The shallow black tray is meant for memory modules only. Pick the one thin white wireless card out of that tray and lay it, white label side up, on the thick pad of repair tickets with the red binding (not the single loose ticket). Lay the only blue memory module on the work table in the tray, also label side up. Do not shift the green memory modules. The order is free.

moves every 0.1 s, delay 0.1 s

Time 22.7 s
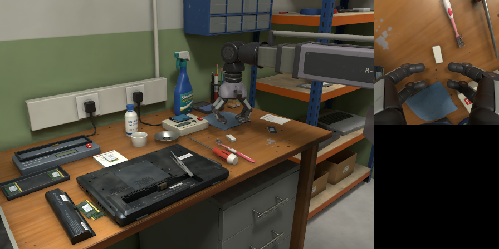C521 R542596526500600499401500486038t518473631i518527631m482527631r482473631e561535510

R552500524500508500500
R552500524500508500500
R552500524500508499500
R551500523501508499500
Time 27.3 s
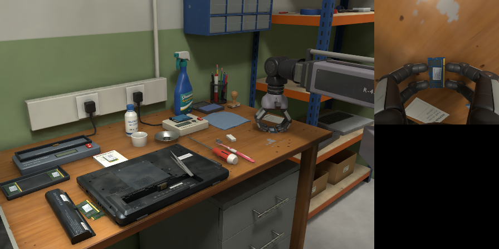C521 R581611541500600500400500507028t518478631i518522630m482522630r482478630e594550520

Rt500502500i500495500m500495500r500505500
Rt500503500i500498500m500501500r500499500
Rt500499500i500499500m500499500r500501500
Rt500500499i500497499m500497499r500503499
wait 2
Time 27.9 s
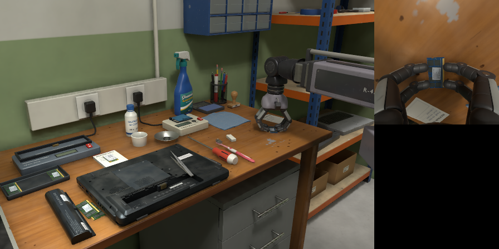C521 R581611541500600500400500507024t518479630i518519630m482519630r482480631e594550520

R500498500i500498499
R500492500e500492500
R500483500e500484500
R500475500e500478500
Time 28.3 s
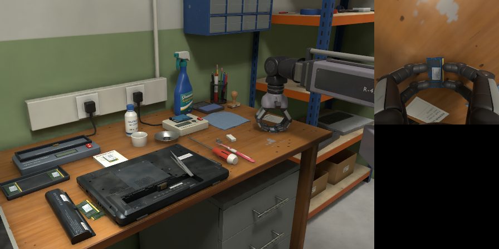C521 R581610541500600500400500507023t518479630i518518630m482519630r482480631e594548520

R500472500e500476500
R500472500e500476500
R500476500e500477500
R500483500e500483500
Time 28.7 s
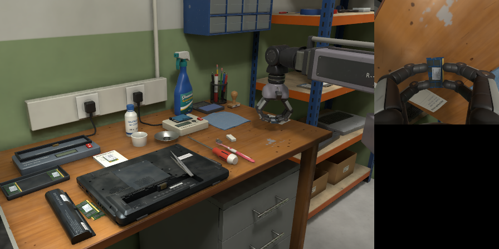C521 R581600541500600500400500507023t518479630i518518630m482519630r482480631e593539520

hold
hold
hold
hold
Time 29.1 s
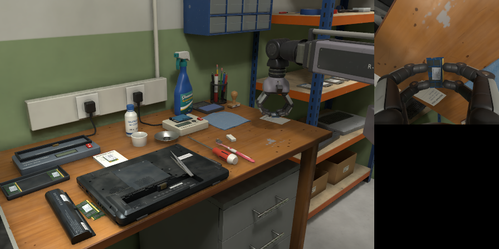C521 R581596541500600500400500507023t518479630i518518630m482519630r482480631e593534520

R488500494500499500500
R474500486500497500500
R460500479500495500500
R453500476500494500500
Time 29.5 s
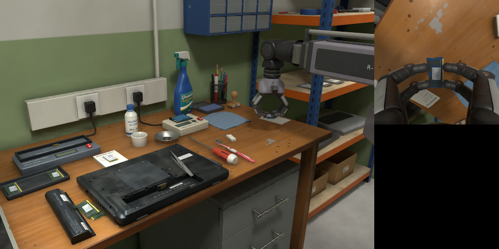C521 R572596536500600500400500503023t518479630i518518630m482519630r482480631e586534516

R448500474500494500500
R447500473500494501500
R449500473499494501500
R448500473499493501500
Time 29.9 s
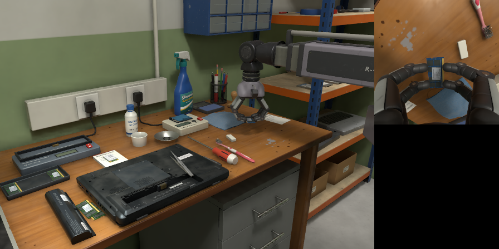C521 R553596526500600500400500496023t518479630i518518630m482519630r482480631e572534510

R448500473500493500500
R449500473500494500500
R448500473499494501500
R448500474499494501500
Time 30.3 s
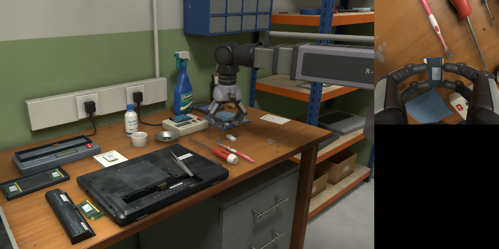C521 R531596515501600500401501487023t518479630i518518630m482519630r482480631e554534501

R449500474500494501500
R449500473500494500500
R448500473500493500500
R448500474499494501500
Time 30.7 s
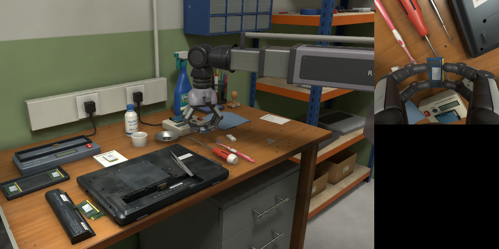C521 R507596502501600501403501476023t518479630i518518630m482519630r482480631e529534491

R448500473499494501500
R449500473499494501500
R447500472500493500500
R448500473500493500500
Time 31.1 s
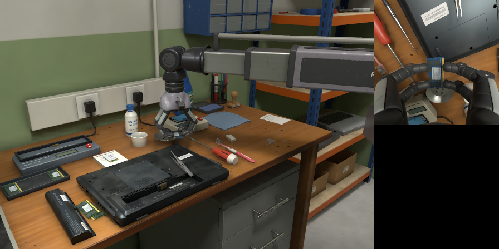C521 R489596492500600500405500469023t518479630i518518630m482519630r482480631e515534484

R449500474500494500500
R449500474499494501500
R449500474499494501500
R449500473500494501500
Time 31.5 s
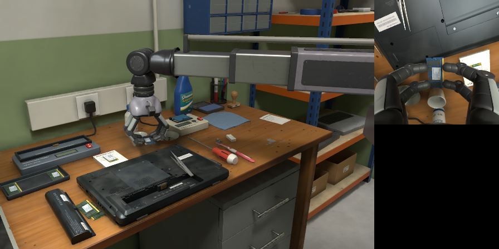C521 R467596481501600500408501460023t518479630i518518630m482519630r482480631e494534475

R448500473500494500500
R447500473500494500500
R449500474500494500500
R449500473500494501500
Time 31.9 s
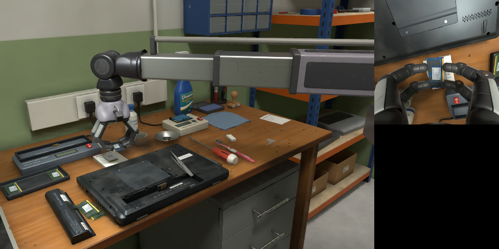C521 R446596469501600500412501453023t518479630i518518630m482519630r482480631e473534466

R449500474499494501500
R449500473499493500500
R449500474500493500500
R447500472500494501500
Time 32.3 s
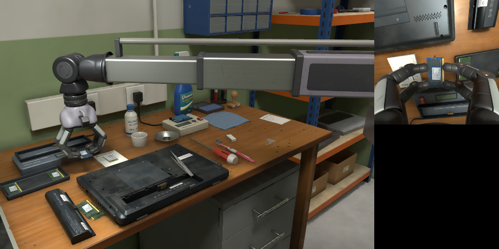C521 R425596458501600500417501444023t518479630i518518630m482519630r482480631e452534456

R449500474500494501500
R450500474500494500500
R459500479500495500500
R470500484499496500500
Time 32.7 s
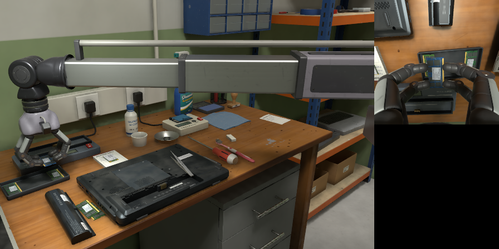C521 R404596447501600500422501438023t518479630i518518630m482519630r482480631e431534446

R485500492
R494500497
R500500500500500501500
hold
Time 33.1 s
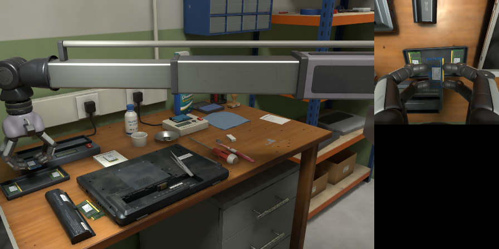C521 R398596444501600500424500436023t518479630i518518630m482519630r482480631e422534443

hold
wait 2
R500502500
R500509500e500509500
R500518500e500517500
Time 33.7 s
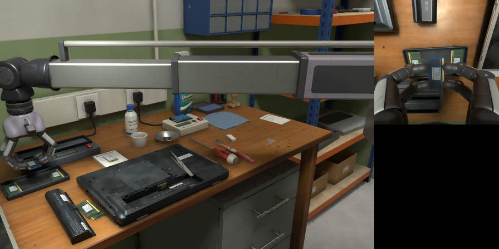C521 R398596444500600500424500436023t518479630i518518630m482519630r482480631e423535443

R500524500e499523500
R500523500e499523500
R500518500e499518500
R500510500e499510500
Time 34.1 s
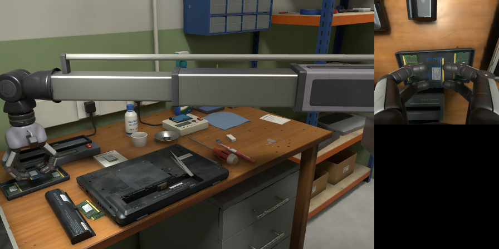C521 R398604444500600500424500436023t518479630i518518630m482519630r482480631e423543443

hold
hold
hold
hold
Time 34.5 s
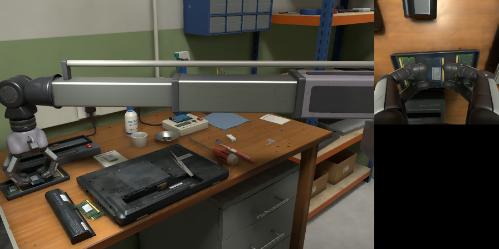C521 R398607444500600500424500436023t518479630i518518630m482519630r482480631e423545443

R500501500
R500502500
R500504500
R500504500
R500505500
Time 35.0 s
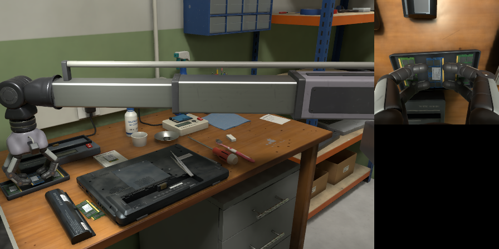C521 R398608444500600500424500436023t518479630i518518630m482519630r482480631e423546443

R500505500
R500505500
R500504500
R500503500
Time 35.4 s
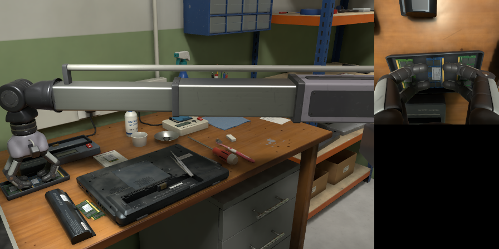C521 R398610444500600500424500436023t518479630i518518630m482519630r482480631e423548443

R500503500i500499500m500497498
R500504500
R499501500m500497499
R499500500i500498500m500497500
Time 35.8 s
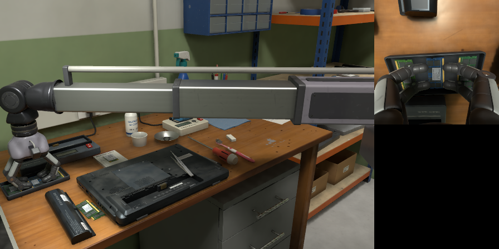C521 R398610444500600500424500436023t518479629i518519629m482519629r482480629e423549443

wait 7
Ri500499500m500498500r500502500
Rm500499500r500501500
Rt500499500i500501500m500501500r500499500
Rt500498500
Rt500497500i500503500m500503500r500498500
Rt500497500i500503500m500503500r500497500
Rt500496501i500504501m500504501r500495501
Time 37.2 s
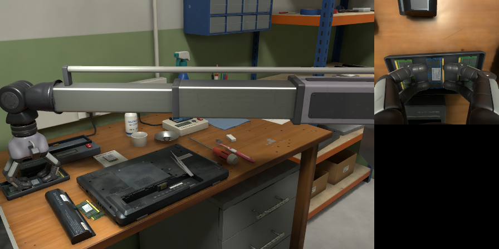C521 R398610444500600500424500436025t518478629i518519629m482520629r482479629e423549443

Rt500496501i500504501m500504501
Ri500504501m500504501r500496501
Rt500497501
Rr500497502
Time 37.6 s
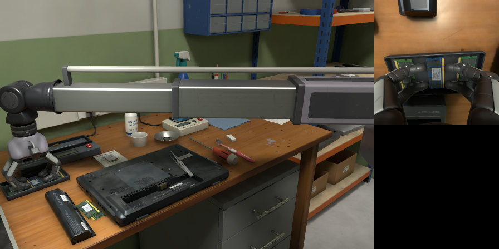C521 R398610444500600500424500436033t518474629i518523629m482524629r482476629e423549443

Ri500502501m500502501
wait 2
R500499500
R500494500e500494500
R500487500t500501500e500487500
R500479500t500502500m500499500r500501500e500481500
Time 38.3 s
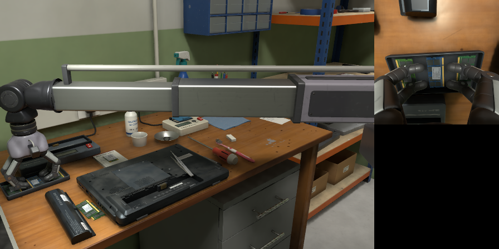C521 R398609444500600500424500436036t518472630i518525630m482526630r482474631e423548443

R500474500e500477500
R500469500m500500501e500476500
R500469500e500476500
R500470500e500477500
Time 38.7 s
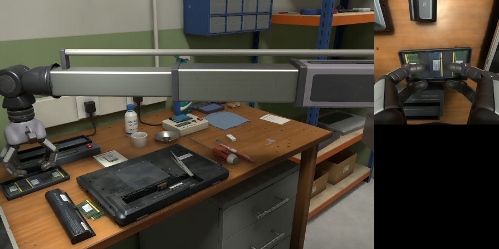C521 R398599444500600500424500436035t518474630i518525630m482525630r482475631e423539443

R500470500e500477500
R500470500t500500501e500477500
R500470500e500477500
R500471500e500477500
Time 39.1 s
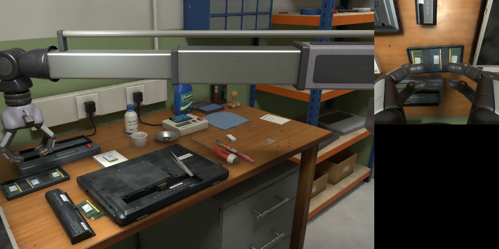C521 R398589444500600500424500436035t518474630i518525630m482526631r482475631e423529443

R500470500e500477500
R500470500e500477500
R500474500e500477500
R500480500e500480500
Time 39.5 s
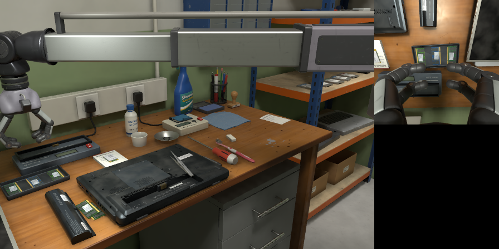C521 R398579444500600500424500436035t518474631i518525630m482526631r482475631e423519443

R500489500e500489500
hold
hold
R500501500
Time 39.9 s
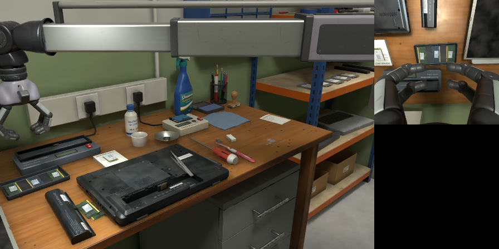C521 R398575444500600500424500436035t518474631i518525630m482526631r482475631e423514443

hold
hold
hold
hold
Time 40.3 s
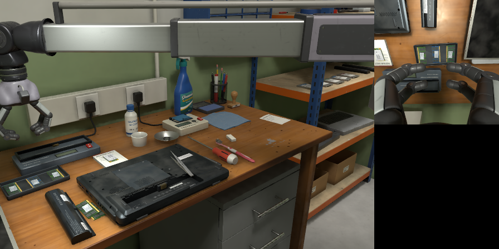C521 R398575444500600500424500436035t518474631i518525630m482526631r482475631e423514443

hold
hold
hold
hold
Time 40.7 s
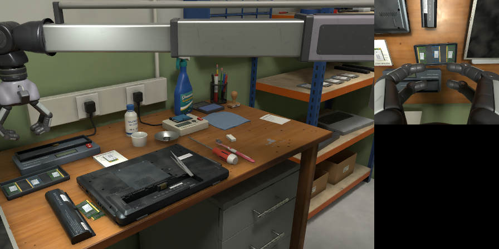C521 R398575444500600500424500436035t518474631i518525630m482526631r482475631e423514443

done
